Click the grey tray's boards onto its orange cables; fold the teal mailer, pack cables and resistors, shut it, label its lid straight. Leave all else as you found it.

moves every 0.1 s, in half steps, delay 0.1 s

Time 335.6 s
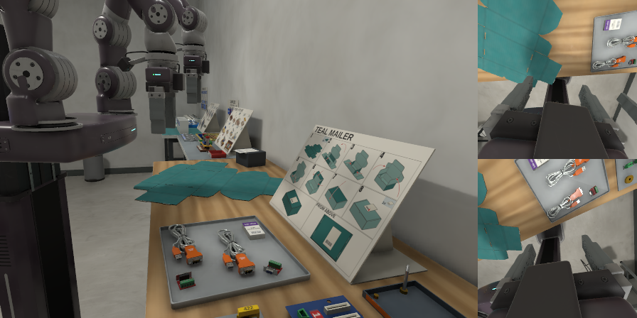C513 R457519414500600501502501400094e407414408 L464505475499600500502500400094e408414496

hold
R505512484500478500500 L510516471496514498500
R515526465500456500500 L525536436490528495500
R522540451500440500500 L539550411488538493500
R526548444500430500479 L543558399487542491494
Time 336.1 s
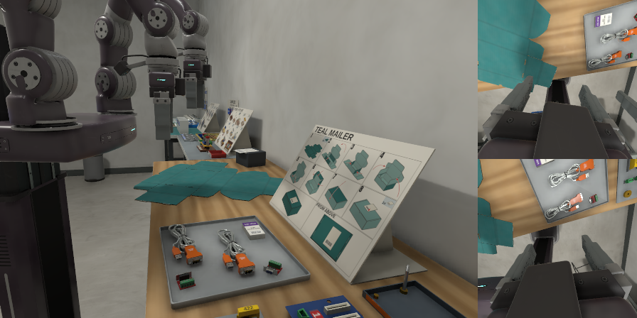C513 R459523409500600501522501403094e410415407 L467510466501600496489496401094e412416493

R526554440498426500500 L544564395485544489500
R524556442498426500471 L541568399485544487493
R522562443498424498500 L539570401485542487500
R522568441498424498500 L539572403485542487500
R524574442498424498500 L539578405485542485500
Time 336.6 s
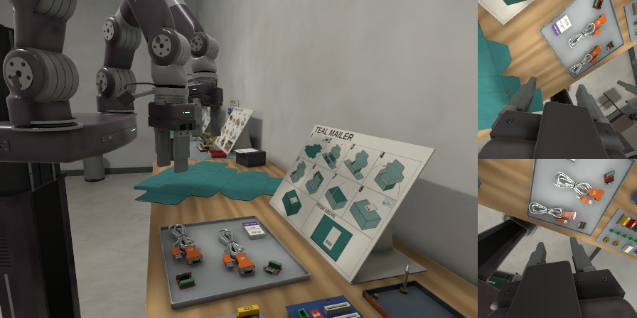C513 R466539393500600501579501438050e427422401 L478528439505598483451488414081e429426479

R526576442498426498500 L537580406487540483500
R524584442498426498500 L537582408487538483500
R522588441498426498500 L537582410487536483500
R522594441498426498500 L534584412489536481500
R522594445498426498500 L534588414489536479500
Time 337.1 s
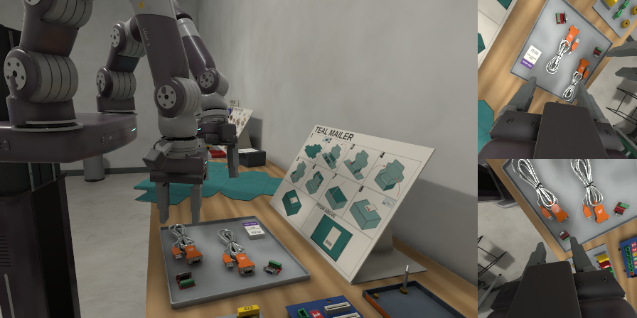C513 R473561377499600501600501502050e445438388 L488550413509595471422489438081e443445463

R519582453498436498500 L534590416489534479500
R515564463498450498500 L534588420489534481500
R507536480498472498500 L527574432491528483500
R500512494 L520558447493522485500
L510530471495512490500
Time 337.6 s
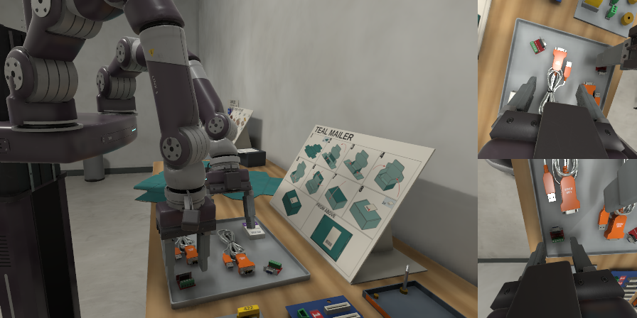C513 R477578368500600501590500544050e454455378 L497572393513591461407498464081e450473451

hold
L500498500
L500498502498500500500
L500498502
hold
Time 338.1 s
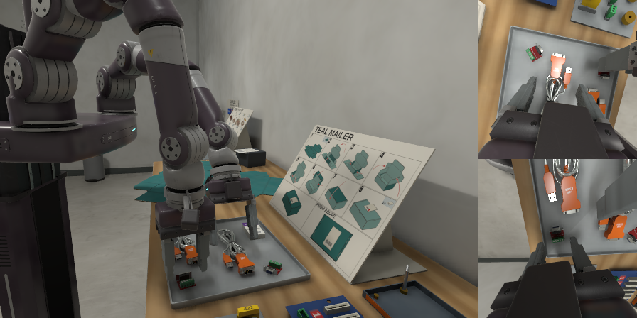C513 R477578368500600500590500544050e454455378 L498575390514590459406500467081e450479450

hold
hold
R498496504 L496496502
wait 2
R498496502
hold
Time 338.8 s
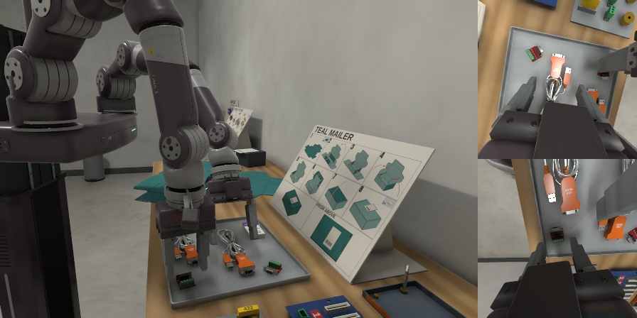C513 R477578368500600500590500544050e454455378 L498574390514590459406500467081e450479450

hold
R500510498500504500486 L499510490500498500495
R500522496500506500500 L500524478498496498494
R500528498500506500500 L502532478488498495500
R500526500 L503532488480498493500
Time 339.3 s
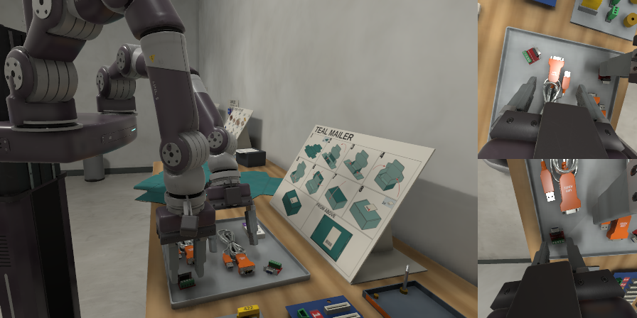C513 R477581367500600500591500541036e455457377 L498578387515589458406500466080e450482449

R500520502 L500522498484498493500
R498512502 L500510504
R498508502 L498504504
R498508502 L498504502
R498504502 L498504502
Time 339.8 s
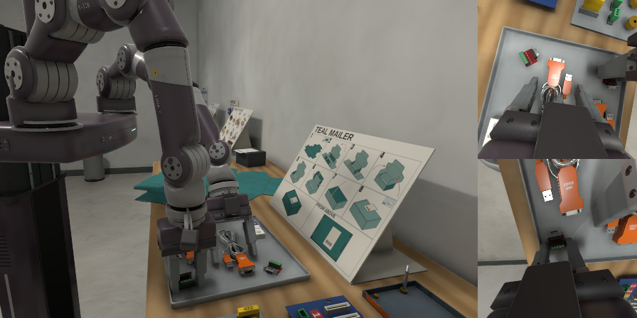C513 R478586367500600500592500540036e457462376 L498583385519585450406500465075e449488450

hold
hold
R498498502 L498498502
R498496502 L498494502
R496496506 L498492502
R493496510 L496494504500500500460
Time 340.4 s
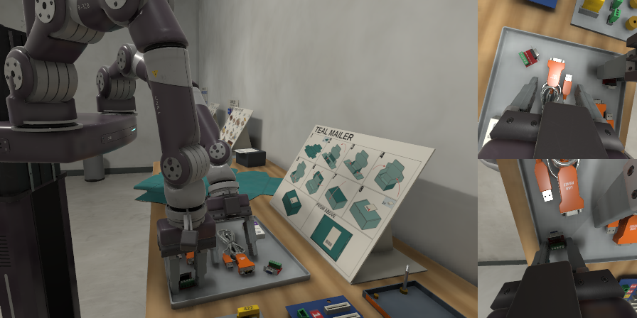C513 R478586367500600500592500540036e457462376 L498582385518585450406500465075e449488450

R493496514 L496496504500500500460
R493496512 L498496502500500498460
R495498508 L500498502500500498490
L500498502500500500490
L498498502500500500490
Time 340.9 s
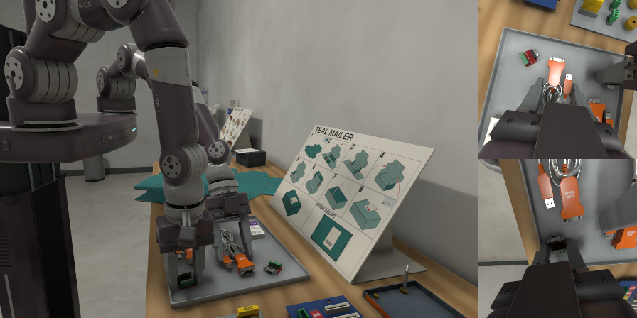C513 R476586369500600500592500540036e457462377 L498582385519585450406500465055e449488450

R500498502498500500497
hold
R498496502500500500480 L498494504
L498474506
L495456508
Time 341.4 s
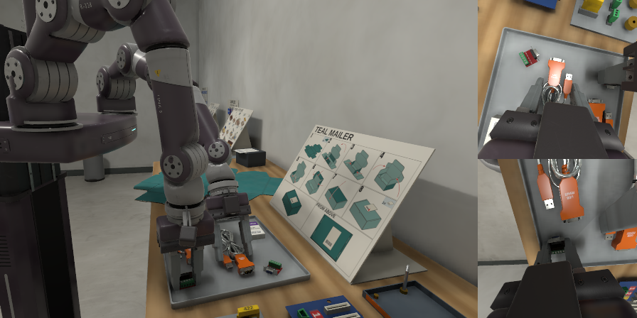C513 R476586369500600500592500540029e457462378 L498582386519585450406500465055e449487450

R498498502 L495464508
R500492502
R500466500
R506438500
R532434496500502500500
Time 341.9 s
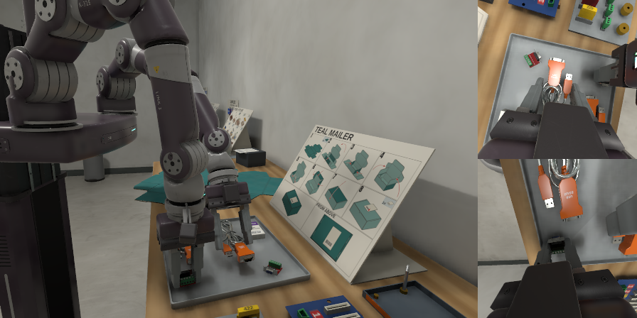C513 R477583369500600500591500540028e456459378 L498576386519585451406500465055e449482451

R565448493500504500500
R593470489500504500500
R605488486500506500500
R605502486500506500500
R593512489498506498500
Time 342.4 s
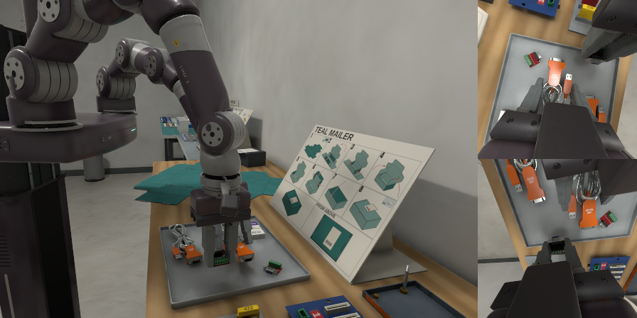C513 R495572367499600500593500537028e459457381 L498576386519585451406500465055e449482451

R560520502
R527524518
R504522522
R495516520
R495508512
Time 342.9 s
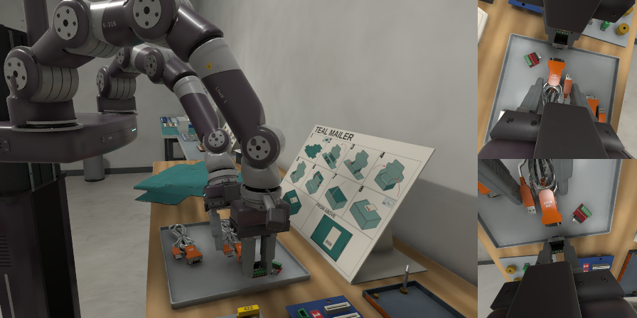C513 R509577368500600500594500535025e465468382 L498576386519585450406500465055e448482451

hold
hold
hold
R496496506508506503500
R493496510516512505500
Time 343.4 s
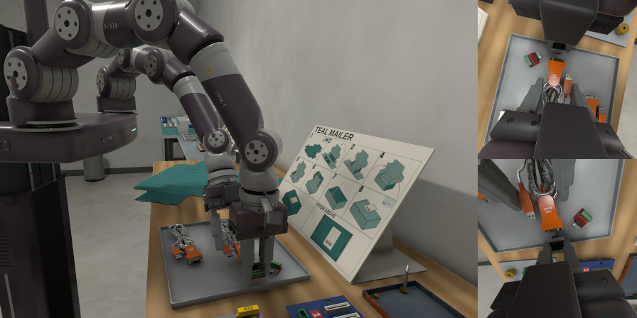C513 R509579369500600500594500535024e465468383 L498576386519585450406500465055e448482451

R493496510518514505500
R495496510516514505500
R495496512510508503500
R493496514
R493498510502500500500
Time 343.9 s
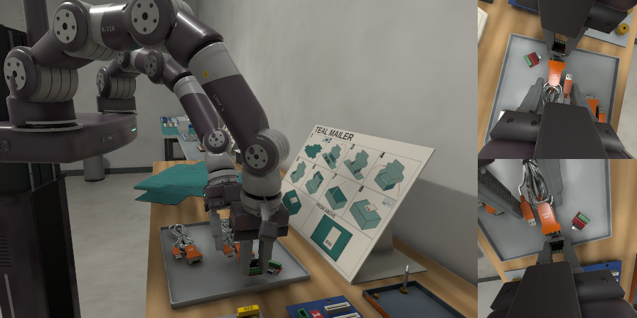C513 R508578372497599513597500525024e465470380 L498576386519585451406500465055e448482451

R496498506
R496500504
R494502504
R492502503
R490502503498500500500
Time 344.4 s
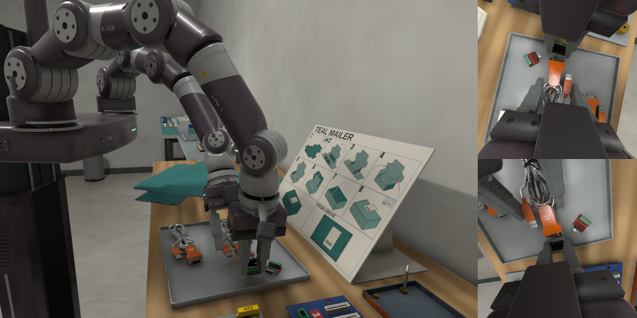C513 R507579372497599513597500525024e465470380 L498576387518585451406500465055e448482451

R494498504492494497500
R498496504486488497500
R500494504482486495500
R498494506484486495500
R498494506490492497500
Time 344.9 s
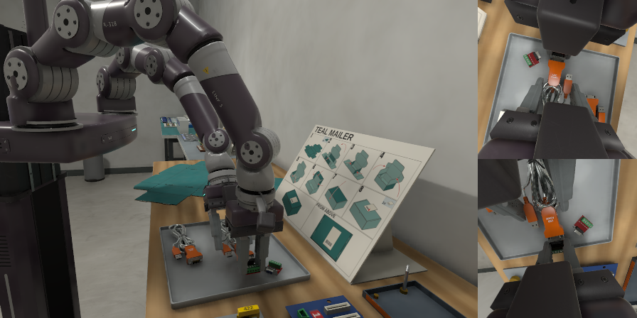C513 R507579373500600503595499532024e465467383 L498576386518585451406500466055e449482451

R498494504
R498496504
hold
hold
R495496510
R493496518
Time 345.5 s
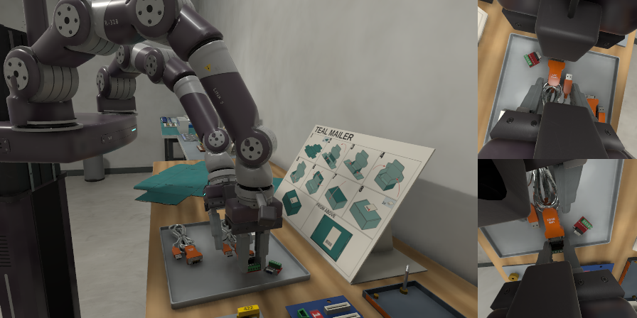C513 R507578373500600500594500535024e465466385 L498576387518585450406500465055e448482451

R490496521
R488498523502500502500
R489498519
hold
R494498506
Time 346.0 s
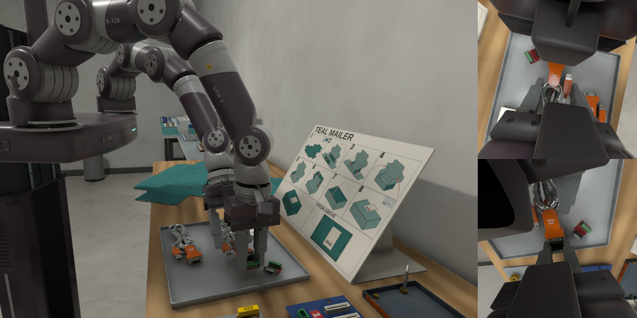C513 R507578375501600498594500535024e465465387 L497576388518586452406500465055e448481451

R496498498
R499498492
R501498490
R501498492
hold
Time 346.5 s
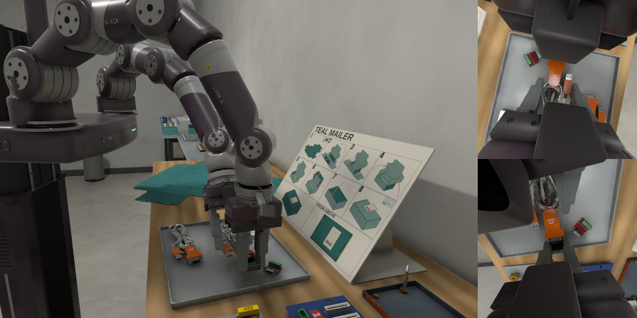C513 R507578373500600500594500535024e465466385 L498576386518585451406500465055e449482451

hold
L498496506
R500498500498500500521
hold
R498498504
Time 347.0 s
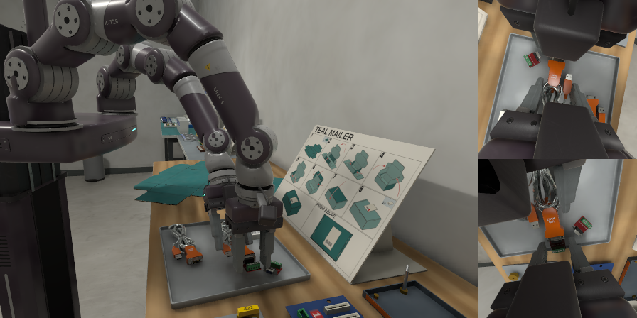C513 R507578373500600500594500534045e465466385 L498576386519585450406500465055e449482451

hold
R498494502 L498500502
R500482496 L498510502
R503466490 L498520502
R503458488 L496524504
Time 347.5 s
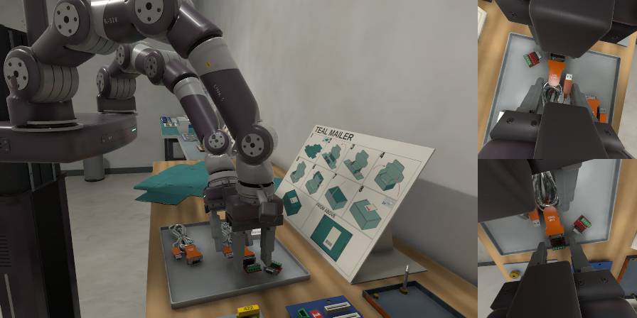C513 R507576372500600500594500535045e465465385 L498577386519585451406500465055e449483451

R503458490 L496522504
R500472494 L498514502
L498504502500500500513
R498498502
hold
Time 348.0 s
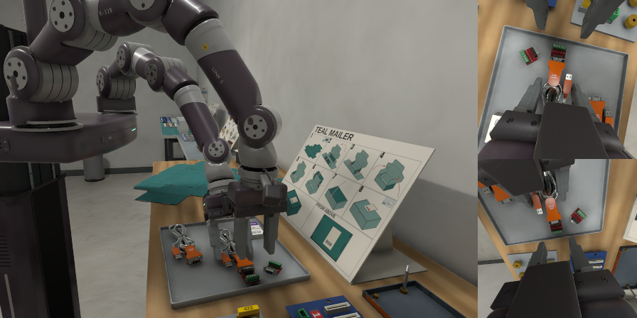C513 R508569370500600500594500535045e463460384 L498582386518585451406500465068e449487450

hold
L498494504
L498482506
L495466508
L495458510
L491458509502500502500
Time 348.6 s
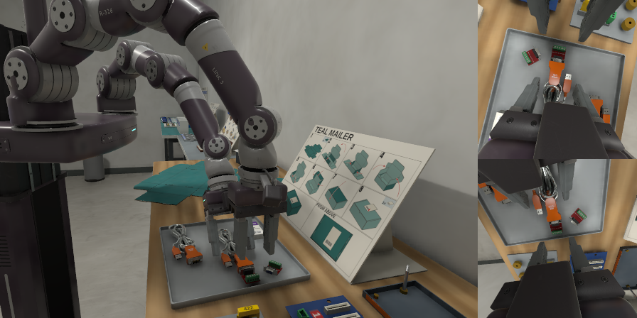C513 R508569370500600500594500535045e463461384 L498578387519585451406500465068e448484451

L475460506517500509500
L458464503535500517508
L444470504555496522500
R498496502500502500500 L441474510563494519504
R500494504500520500500 L443480516542492505500
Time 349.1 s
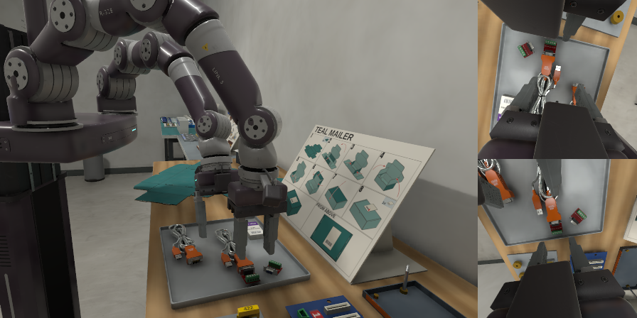C513 R508569370500600500594500535045e463461384 L490569389509595471407499464076e446473446

R502490506500542500500 L439492516505492492500
R503488510500558500500 L435506513471494480500
R505486512498566498500 L439512514452496468500
R505486510498570498500 L447514514452496468500
R505486508500572498500 L457514511460498475500
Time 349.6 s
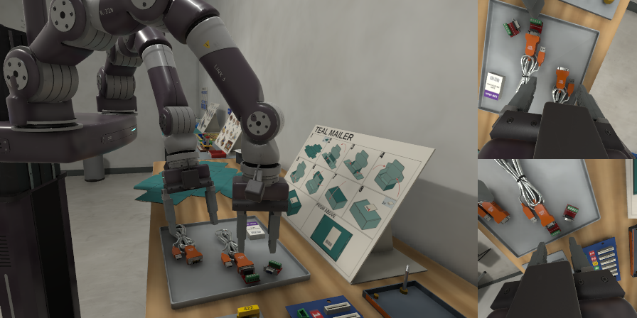C513 R509568372500600500600500496045e463460385 L475569392521593471410507458080e436462444

R507488509500572500500 L474508502477500486500
R505490508500570500500
R505492510500572500500 L500498500498500498500
R505492510500572498503 L500498502
R505494510500572498500
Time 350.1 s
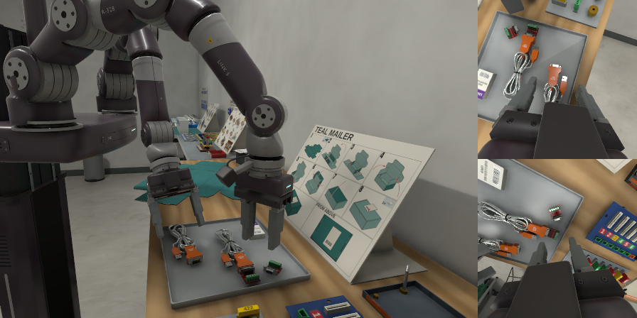C513 R511565374500600500576500435045e463459387 L469571393532583454411510455080e433462444

R503496510500572500500
R505496510500572500500
R505498510500572500500
R505500510498570498500
R505502510498570498500
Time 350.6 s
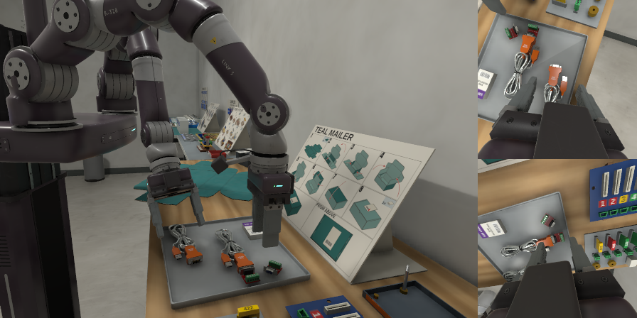C513 R513565376500600500520500402048e464459388 L469571393532583454411510455080e433462444

R505502510500570498500
R505504510500572500500
R505504510500572500500
R505506510500572498500
R503510510500570498500
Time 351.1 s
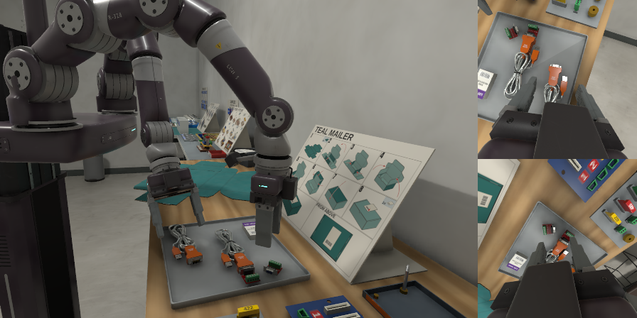C513 R515566378500600500455500411048e465461390 L469571393532583454411510455080e433462444

R503510510500572498500
R505510510500572498500
R505512510500572500500
R505516510500572500500
R505516508498572498500
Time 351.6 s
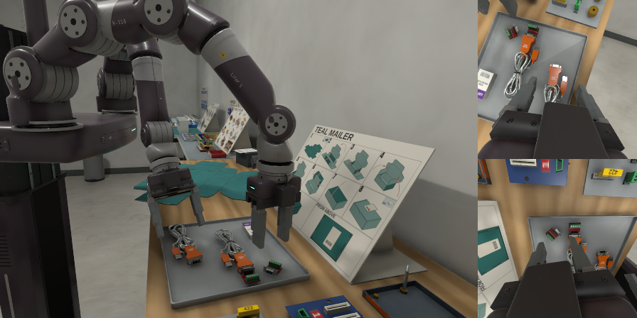C513 R517569381500600500410500457048e467465391 L469571393532583454411510455080e433462444

R505518510498572498500
R505518510500572498500
R505518510500570498500
R505520510500568498500
R505516508500560498500
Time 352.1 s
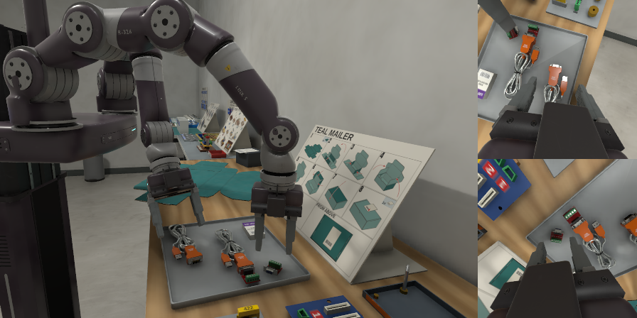C513 R519575383500600500402500522048e468470392 L469571393532583454411510455080e433462444

R502512506500546500500
R500504504498526500500
hold
R498498502
hold
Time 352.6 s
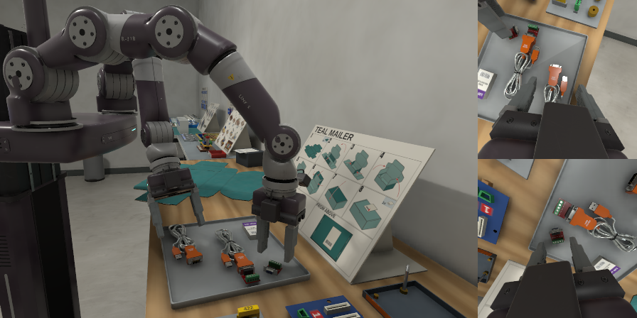C513 R520578384500600500416500554048e469473393 L469571393532583454411510455080e433462444

hold
hold
R496508500500496500495 L495516510497500508497
R496520500500492500500 L491534517497498516495
R496528500 L491542517497498516500
R498526500 L495538512497500510500
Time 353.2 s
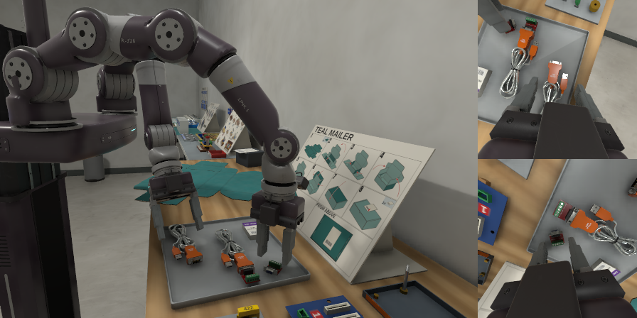C513 R519580384500600500414500551043e470475392 L469575395528584454411505454075e435464445

R498520500 L498526506498500506500
R498510502500500498500 L498512502
R496508502 L498506502500500500500
R498506502
L498506504
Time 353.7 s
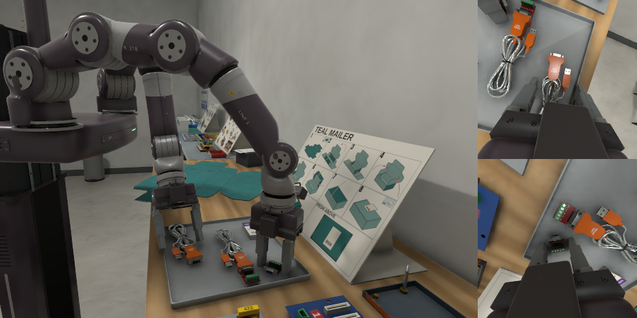C513 R519586384500600500414500551043e470479392 L469581396524585453411500454075e438469444

hold
hold
R500498502 L496500504
R500496502500500500489 L496494504
hold
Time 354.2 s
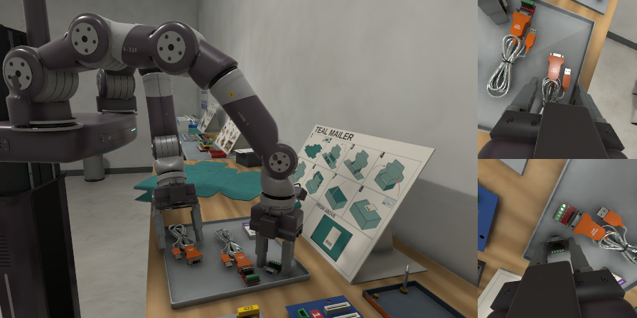C513 R519586384500600500414500551043e471479392 L469581396524585452411499454075e438469445

hold
hold
R498496502500500500482 L498496502500500500460
L498498502500500500460
L500498502500500500467
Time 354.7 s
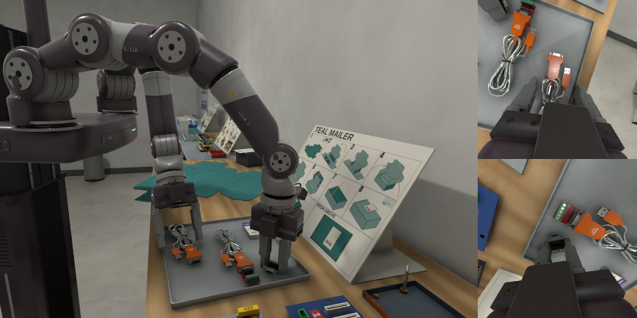C513 R519586384500600500414500551028e471479392 L468580396524585453411500454063e438468445

hold
hold
hold
R498494502 L498496502500500498494
R498472502 L500478500
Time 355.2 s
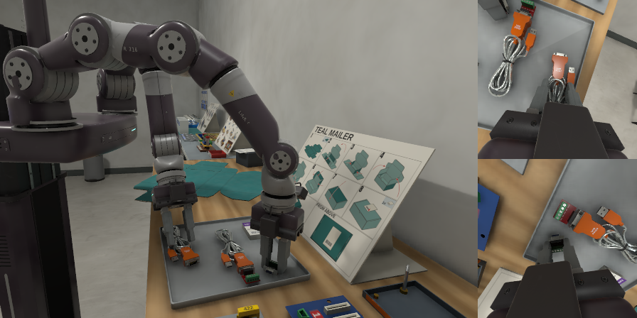C513 R519585384500600500414500551024e471479392 L469580396524585453411500454035e438468445

R496448500500496500500 L502460496
R492446499500474500500 L515466483
R488458497500448500500 L526484474
R482470495500432502500 L522494479
R478480492500428502500 L509496493
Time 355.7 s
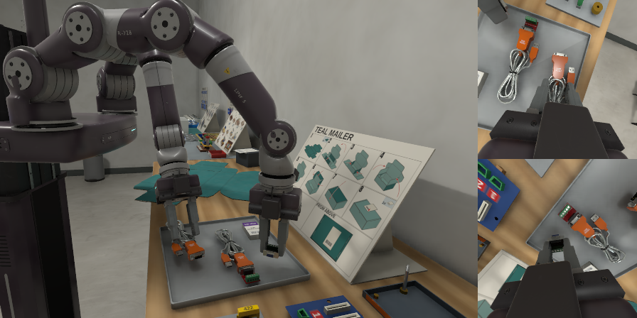C513 R518575383501600500404501527024e468470392 L473574392525585453411501454035e438465445

R476486494500426502500
R476490494500426500500
R478492494500426500500
R478494492500428502500
R478494492500426502500
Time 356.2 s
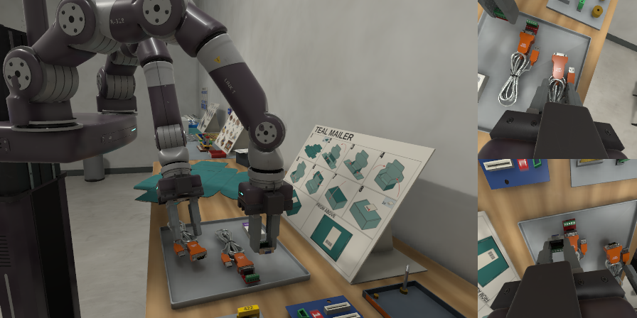C513 R512573381500600500408501460024e466464391 L473574392525585453411501454035e438465445

R478494494500426500500
R480494495500426500500
R480496495500426502500
R478496494500426502500
R478496494500428500500
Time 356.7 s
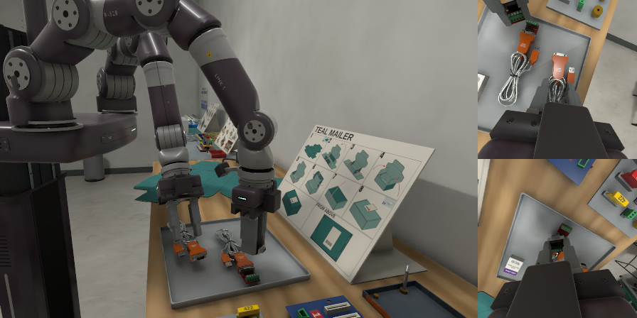C513 R507572379500600500454500411024e464461389 L473574392525585453411501454035e438465445

R478498492500426500500
R480496493500426500500
R480498495500426502500
R480498495498426502500
R478498494500426500500
